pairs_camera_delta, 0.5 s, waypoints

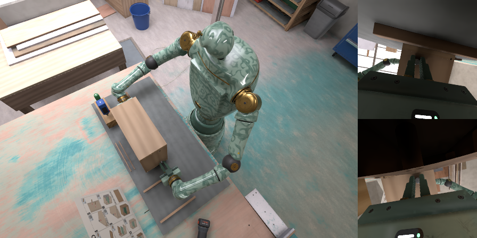R -292 -7 1258, 49 87 5, 83 -48 28, 12. L -93 264 1132, -51 -50 70, -83 48 -27, 13. Base. Camera 1183, 4 -45 -89

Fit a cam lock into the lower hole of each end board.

R: position x=+3 y=+3 z=-2 rotation rx=+0.5 ry=-0.6 rz=-0.2 grip=-12 | L: position x=-3 y=-4 z=+1 rotation rx=-0.3 ry=-0.6 rz=+0.4 grip=-12 | base forward=+0 left=+0 turn_left=+0.0
